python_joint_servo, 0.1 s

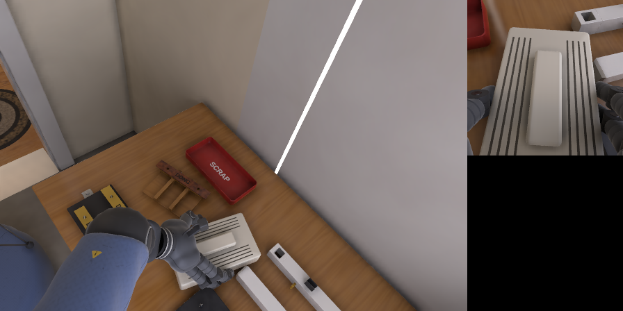R joints 111 50 -123 123 -49 -33 -122, 797 -242 32, 63 7 -77, 11 -99 0, 116, tips 0 -69 177, 15 69 178, -15 69 178. Torso joints 459. Base. Camera 655 -484 784, 29 52 -80, 94 -29 15
arm.servo_j([1.931, 0.870, -2.150, 2.152, -0.856, -0.577, -2.125])
arm.gripper.move(0.116)
arm.move_thumb(0.000, -0.069, 0.177)
arm.move_index(0.015, 0.069, 0.178)
arm.move_middle(-0.015, 0.069, 0.178)
torso.move(0.459)
base.move(0.000, 0.000, 0.000)

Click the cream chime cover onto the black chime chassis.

arm.servo_j([1.930, 0.871, -2.150, 2.151, -0.854, -0.576, -2.128])
arm.gripper.move(0.098)
arm.move_thumb(0.000, -0.029, 0.174)
arm.move_index(0.015, 0.036, 0.178)
arm.move_middle(-0.015, 0.037, 0.179)
